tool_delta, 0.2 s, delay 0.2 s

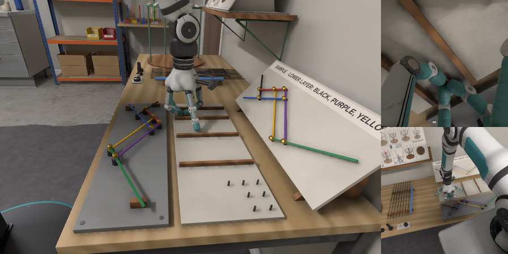R -13 317 638, 0 100 0, -100 0 -6, 7, tips 0 -11 133, 113 -37 129, 7 9 134, -7 9 134, -112 -36 130. Camera 320, 2 49 87, 100 -4 0

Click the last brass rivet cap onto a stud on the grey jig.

R500500501500500500495t500502497i495502505m498498498r502498498l508502507
